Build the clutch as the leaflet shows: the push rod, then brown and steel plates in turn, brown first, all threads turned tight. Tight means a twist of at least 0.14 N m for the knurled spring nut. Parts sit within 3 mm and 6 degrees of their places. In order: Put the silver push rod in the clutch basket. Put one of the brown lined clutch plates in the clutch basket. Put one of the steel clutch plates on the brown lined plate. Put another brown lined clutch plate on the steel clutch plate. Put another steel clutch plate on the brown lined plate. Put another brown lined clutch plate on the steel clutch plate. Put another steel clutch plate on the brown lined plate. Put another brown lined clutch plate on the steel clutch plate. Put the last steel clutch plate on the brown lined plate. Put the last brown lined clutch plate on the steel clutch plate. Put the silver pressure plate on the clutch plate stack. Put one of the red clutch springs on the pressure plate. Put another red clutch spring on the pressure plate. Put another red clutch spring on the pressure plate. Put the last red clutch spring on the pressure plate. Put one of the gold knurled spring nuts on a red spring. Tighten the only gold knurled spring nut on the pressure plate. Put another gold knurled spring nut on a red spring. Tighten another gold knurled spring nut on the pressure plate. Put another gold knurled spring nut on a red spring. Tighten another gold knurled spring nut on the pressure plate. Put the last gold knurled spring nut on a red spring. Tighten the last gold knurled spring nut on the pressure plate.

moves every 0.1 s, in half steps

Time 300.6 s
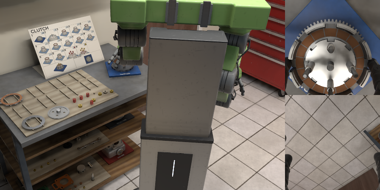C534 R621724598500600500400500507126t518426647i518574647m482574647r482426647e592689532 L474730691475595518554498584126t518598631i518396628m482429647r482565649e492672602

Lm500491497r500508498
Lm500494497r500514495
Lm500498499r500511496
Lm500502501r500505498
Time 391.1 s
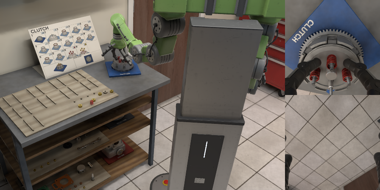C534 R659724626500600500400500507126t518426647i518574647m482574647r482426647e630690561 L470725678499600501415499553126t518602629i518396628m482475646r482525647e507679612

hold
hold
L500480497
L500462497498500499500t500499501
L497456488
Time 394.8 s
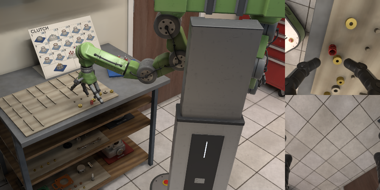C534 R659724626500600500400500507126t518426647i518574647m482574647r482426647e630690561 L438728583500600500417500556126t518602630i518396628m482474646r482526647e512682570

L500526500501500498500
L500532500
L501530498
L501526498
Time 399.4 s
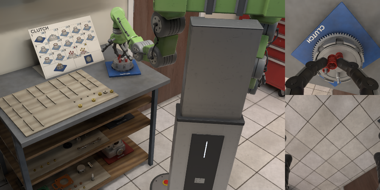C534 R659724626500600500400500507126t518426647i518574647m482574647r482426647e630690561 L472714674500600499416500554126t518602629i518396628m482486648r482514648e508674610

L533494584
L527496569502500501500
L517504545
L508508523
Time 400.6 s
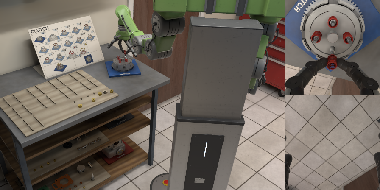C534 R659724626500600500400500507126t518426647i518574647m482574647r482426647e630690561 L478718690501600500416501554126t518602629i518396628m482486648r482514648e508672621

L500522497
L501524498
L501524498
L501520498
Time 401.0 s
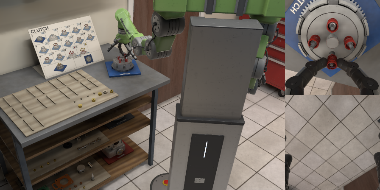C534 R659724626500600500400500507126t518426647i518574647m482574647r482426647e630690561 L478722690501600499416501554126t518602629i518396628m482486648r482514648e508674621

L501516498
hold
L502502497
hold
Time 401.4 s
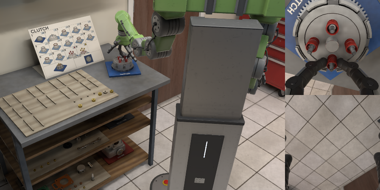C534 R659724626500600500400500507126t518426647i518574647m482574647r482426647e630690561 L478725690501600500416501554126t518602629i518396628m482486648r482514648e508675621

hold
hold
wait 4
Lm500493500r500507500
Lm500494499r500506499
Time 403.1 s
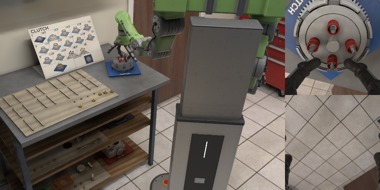C534 R659724626500600500400500507126t518426647i518574647m482574647r482426647e630690561 L478725690501600499416501554126t518603629i518396628m482474647r482526647e508674621

L496456485
L492466467502498501500
L480478439500494500500
L470490412500492500500
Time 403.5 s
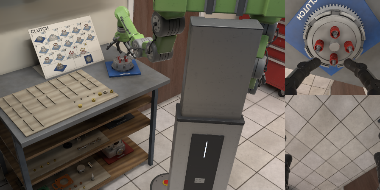C534 R659724626500600500400500507126t518426647i518574647m482574647r482426647e630690561 L476717684500600501415499552126t518602630i518396628m482474647r482526647e508674616

L463500394498492499500
L462504389497492500500
L461508390497492500500
L461510390497490500500
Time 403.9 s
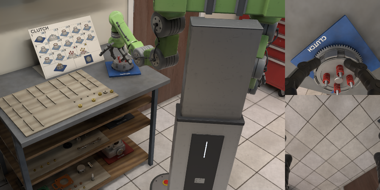C534 R659724626500600500400500507126t518426647i518574647m482574647r482426647e630690561 L468717662500600502412499547126t518602630i518396628m482474647r482526647e509679601

L461512387498490499500
L461512387498490499500
L462514389497492500500
L462516389497492500500
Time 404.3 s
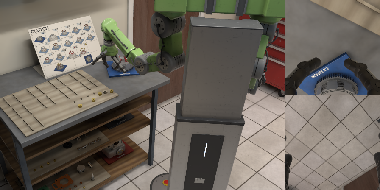C534 R659724626500600500400500507126t518426647i518574647m482574647r482426647e630690561 L460720640500600502409499541126t518602630i518396628m482474647r482526647e511682587

L462518389497490500500
L461518390498490499500
L461518390498490499500
L462520389497492500500
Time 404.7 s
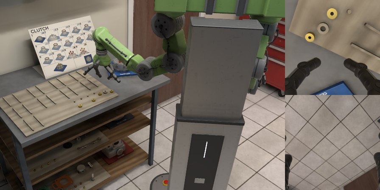C534 R659724626500600500400500507126t518426647i518574647m482574647r482426647e630690561 L452723618500600502406500535126t518602630i518396628m482474647r482526647e514684578

L463520391497494500500
L464518397
L467516409
L473516426
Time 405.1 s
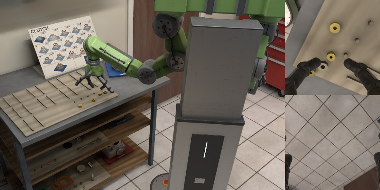C534 R659724626500600500400500507126t518426647i518574647m482574647r482426647e630690561 L445727600500600501405500532126t518602630i518396628m482474647r482526647e514685573

L480514446
L487510463
L494506481
hold
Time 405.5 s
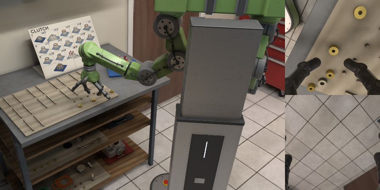C534 R659724626500600500400500507126t518426647i518574647m482574647r482426647e630690561 L441730589501600501405500532126t518602630i518396628m482474647r482526647e513686571

hold
hold
hold
L499512502
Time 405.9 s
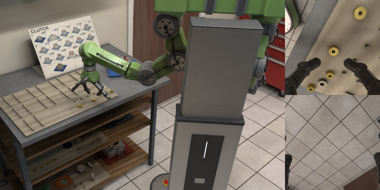C534 R659724626500600500400500507126t518426647i518574647m482574647r482426647e630690561 L441730590500600500405500532126t518602630i518396628m482474647r482526647e513686571

L498524503
L498530503
L500528500
L500524500
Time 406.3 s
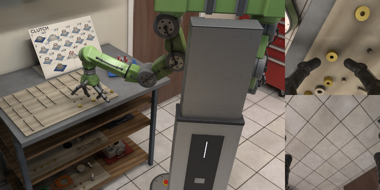C534 R659724626500600500400500507126t518426647i518574647m482574647r482426647e630690561 L441736590500600500405500532126t518602630i518396628m482474647r482526647e513688572

L501522498
L501518498
L503514500
L501506498
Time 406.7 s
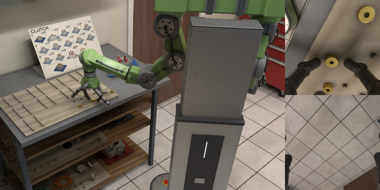C534 R659724626500600500400500507126t518426647i518574647m482574647r482426647e630690561 L441740590500600500405500532126t518602630i518396628m482474647r482526647e514690572

L501502498
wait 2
Lm500509500r500492500
Lm500508501r500493501
Lr500493501
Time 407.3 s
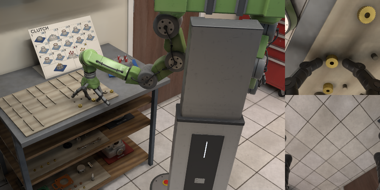C534 R659724626500600500400500507126t518426647i518574647m482574647r482426647e630690561 L441740590500600500405500532126t518602630i518396628m482479647r482522647e514690571

Lm500507501r500492500
Lm500508500r500493499
Lr500494499
Lm500506499r500495499
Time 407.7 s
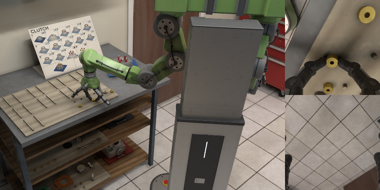C534 R659724626500600500400500507126t518426647i518574647m482574647r482426647e630690561 L441739590500600500405500532126t518602630i518396628m482483648r482516647e514690571

Lr500492498
Lt500501499r500490497
Lr500488496
Lr500487495
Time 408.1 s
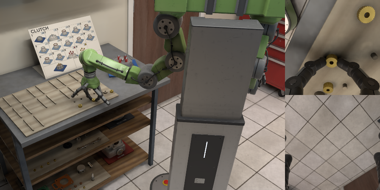C534 R659724626500600500400500507126t518426647i518574647m482574647r482426647e630690561 L441739590500600500405500532126t518602629i518396628m482483649r482514647e514690571

hold
L501500498
L501484498r500488495
L503464500
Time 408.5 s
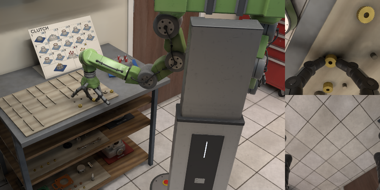C534 R659724626500600500400500507126t518426647i518574647m482574647r482426647e630690561 L441738590500600500405500532126t518602629i518396628m482481649r482512646e514690571

L504452505502496501500r500490496
L508454516502492501500
L519462541500482500500
L531470570498470499500
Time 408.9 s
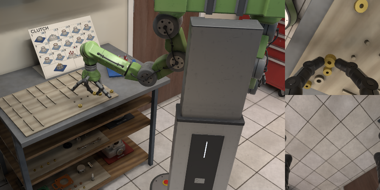C534 R659724626500600500400500507126t518426647i518574647m482574647r482426647e630690561 L442729594499600501403499526126t518602629i518396628m482480650r482511646e514687572

L539476590500462500500
L543478598500460500500e505494521
L546480600501460498500e502486524
L546480600501460498500
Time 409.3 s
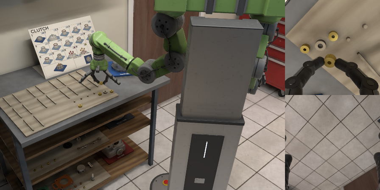C534 R659724626500600500400500507126t518426647i518574647m482574647r482426647e630690561 L451725614499600500400499499126t518602629i518396628m482480650r482511646e515685577

L543478601503460500500
L543478601503460500500
L544478599501460498500
L544480599501460498500
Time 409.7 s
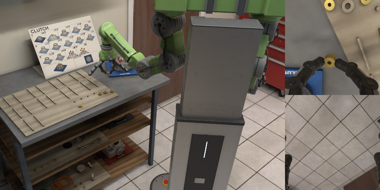C534 R659724626500600500400500507126t518426647i518574647m482574647r482426647e630690561 L459721632499600500404499474126t518602629i518396628m482480650r482511646e513684585

L543480601503460500500
L543480601503460500500
L544482599503460500500
L544484599503460500500
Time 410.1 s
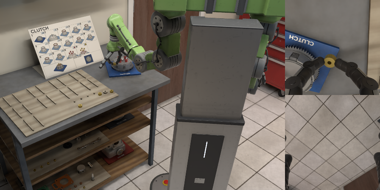C534 R659724626500600500400500507126t518426647i518574647m482574647r482426647e630690561 L469717656499600499417499444126t518602629i518396628m482480650r482511646e510683597

L543486601503462500500
L543486601503462500500
L543490598503462500500
L539492593503464500500
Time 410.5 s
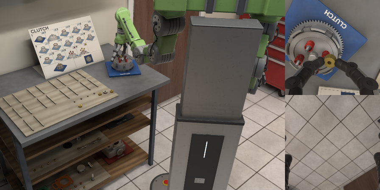C534 R659724626500600500400500507126t518426647i518574647m482574647r482426647e630690561 L478715677499600499436499423126t518602629i518396628m482480650r482511646e510680612

L534492579503474500500
L526494563503484500500
L516502539
L509508521
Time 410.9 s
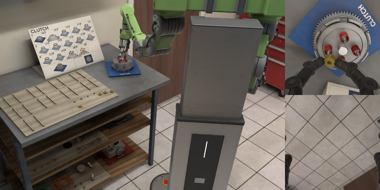C534 R659724626500600500400500507126t518426647i518574647m482574647r482426647e630690561 L484715690500600499447499415126t518602629i518396628m482480650r482511646e510677623

hold
L500500500502500501500
hold
hold
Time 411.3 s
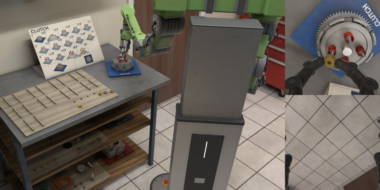C534 R659724626500600500400500507126t518426647i518574647m482574647r482426647e630690561 L484716692499600500447500415126t518602629i518396628m482480650r482511646e510678623

L499500494509500494500
L497500490517500490500
L495504486521500488500
L495506489520500490500
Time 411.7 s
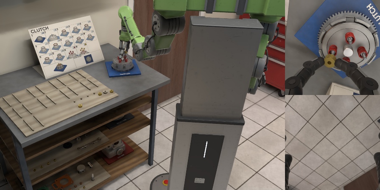C534 R659724626500600500400500507126t518426647i518574647m482574647r482426647e630690561 L484717691505599509447511416126t518602629i518396628m482480650r482511646e509681619

L496510492513500492500
L500512497
L501514498
L501512498
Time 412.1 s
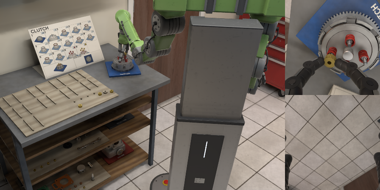C534 R659724626500600500400500507126t518426647i518574647m482574647r482426647e630690561 L483719691508599515448517417126t518602629i518396628m482480650r482511646e509684616

hold
hold
hold
L501500498
Lm500494500r500507500
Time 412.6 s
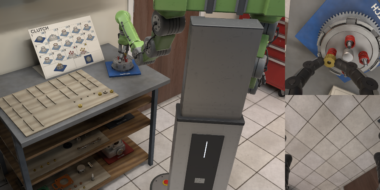C534 R659724626500600500400500507126t518426647i518574647m482574647r482426647e630690561 L483720691508599515448517417126t518602629i518396628m482480650r482511646e509685615

Lm500491500r500506499
Lm500491500r500506499
Lm500493499r500507499
Lm500498498r500510501
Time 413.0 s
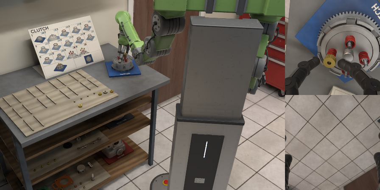C534 R659724626500600500400500507126t518426647i518574647m482574647r482426647e630690561 L483720691508599515448517417126t518602629i518396628m482472650r482517645e509685615

Lm500500498r500511502
Lm500501498
hold
hold
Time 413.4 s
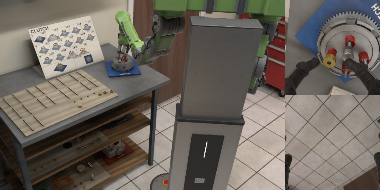C534 R659724626500600500400500507126t518426647i518574647m482574647r482426647e630690561 L483720691508599515448517417126t518603629i518396628m482472647r482527647e509685615

Lt500499501
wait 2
L505488504485500511500
L509480509470496518500
L511480513475472514500
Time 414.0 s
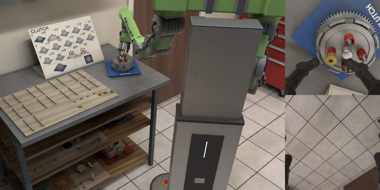C534 R659724626500600500400500507126t518426647i518574647m482574647r482426647e630690561 L484718692501600502449502414126t518602630i518396628m482472647r482528647e510681620

L507490510489444505500
L505498511497420500500
L502496511500408500500
L499496512501402498500
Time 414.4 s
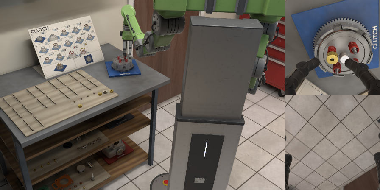C534 R659724626500600500400500507126t518426647i518574647m482574647r482426647e630690561 L485718694499600500505500400126t518602630i518396628m482472647r482528647e510678625

L498496513501400498500
L496498512501398498500
L495500511502400501500
L493502507502412501500
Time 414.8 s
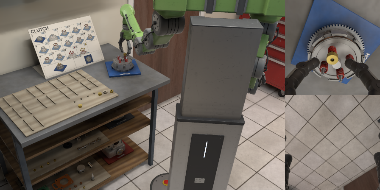C534 R659724626500600500400500507126t518426647i518574647m482574647r482426647e630690561 L484718697500600500563500422126t518602630i518396628m482472647r482528647e509676627

L494502505502428501500
L496508502500456500500
L498512499
L500508497
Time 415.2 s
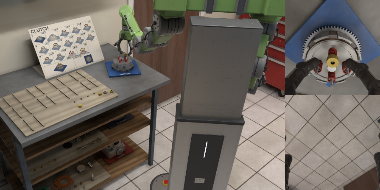C534 R659724626500600500400500507126t518426647i518574647m482574647r482426647e630690561 L483720698500600500585500448126t518602630i518396628m482472647r482528647e509675628

hold
L501498498502500501500
hold
hold
Lm500508500r500492500
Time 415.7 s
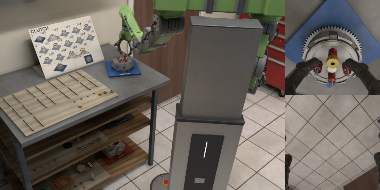C534 R659724626500600500400500507126t518426647i518574647m482574647r482426647e630690561 L483720698500600500585500448126t518602630i518396628m482472647r482528647e509675627

Lm500508501r500493501
Lm500508501r500493501
Lm500509500r500492500
Lm500508499r500491499
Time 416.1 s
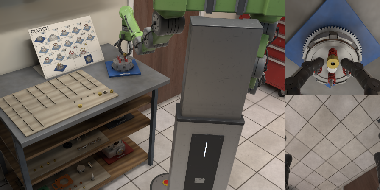C534 R659724626500600500400500507126t518426647i518574647m482574647r482426647e630690561 L483720698500600500585500448126t518602630i518396628m482480648r482521648e509675627

hold
Lm500504499r500493499
Lm500507498r500490498
Lt500501499m500509497r500489497
Lm500512496r500488496
Lm500513495r500487495
Lm500513495
L502498497500506500500m500513495
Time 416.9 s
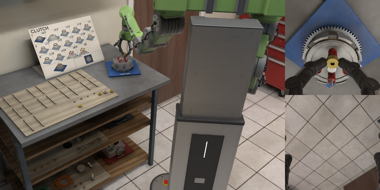C534 R659724626500600500400500507126t518426647i518574647m482574647r482426647e630690561 L483720698500600500585500448126t518602629i518396628m482485647r482516648e509675627

L505498494500534500500
L510498490500568500500
L511498485500598500500
L511498481500614500500
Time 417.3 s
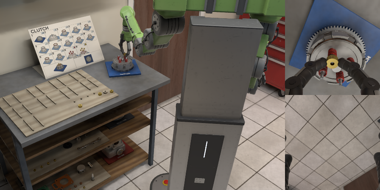C534 R659724626500600500400500507126t518426647i518574647m482574647r482426647e630690561 L484720697500600500556500417126t518602629i518396628m482485647r482515648e510677626

L507498480500622500500
L504498478500624500500
L498498479500624500500
L495498479499622502500
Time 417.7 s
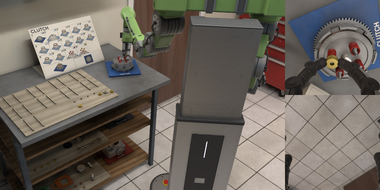C534 R659724626500600500400500507126t518426647i518574647m482574647r482426647e630690561 L485720693500600501473501404126t518602629i518396628m482485647r482515647e510679623

L491498481499622502500
L487498483499624502500
L485498487498624499500
L484498491500624500500
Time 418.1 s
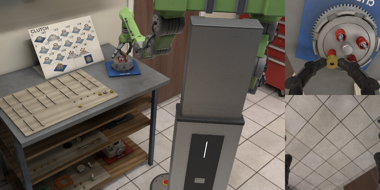C534 R659724626500600500400500507126t518426647i518574647m482574647r482426647e630690561 L483720690500600501414500450126t518602629i518396628m482485647r482515647e510679621

L484498495500622500500
L483498500499622502500
L483498503499624502500
L485498507502624501500
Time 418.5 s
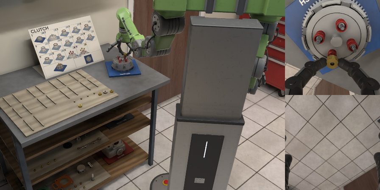C534 R659724626500600500400500507126t518426647i518574647m482574647r482426647e630690561 L479720690500600500410500544126t518602629i518396628m482485647r482515647e508676621

L487498511502624501500
L491498513502622501500e493486512
L494498515500622500500e495484514
L498498516500622500500e497484515
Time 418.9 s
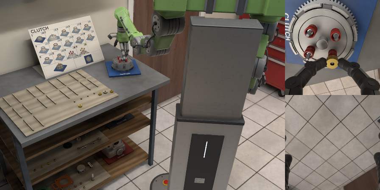C534 R659724626500600500400500507126t518426647i518574647m482574647r482426647e630690561 L476721693500600500476500597126t518602629i518396628m482485647r482515647e506673624

L503498517502624501500
L507498515502624501500
L511498513500624500500
L513498512500622500500
